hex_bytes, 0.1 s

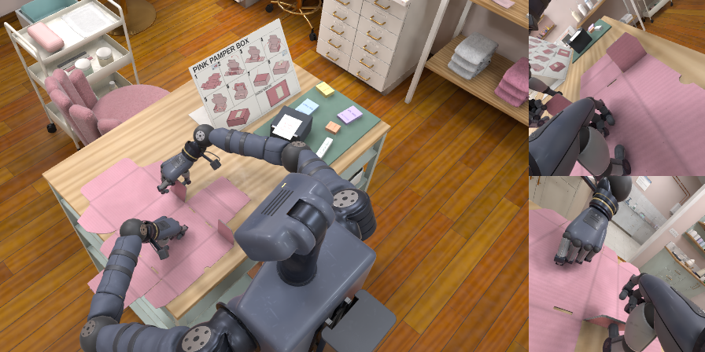R -256 1346 913, -16 98 -11, -80 -19 -56, 26, tips 16 18 107, 16 75 108, 6 43 74, -10 40 66, -21 39 60. L -247 1397 740, -1 100 0, -68 -1 -74, 21, tips 17 -21 105, 17 -71 105, 6 -44 73, -10 -41 64, -22 -39 59. Base. Camera 2233, 2 81 59, 100 -3 0

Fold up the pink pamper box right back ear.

81587281381D7FF801BC4800800800800800800800800800800800800800800800800800800800800800BDF800800800800800800800800800800800800800800800800800800
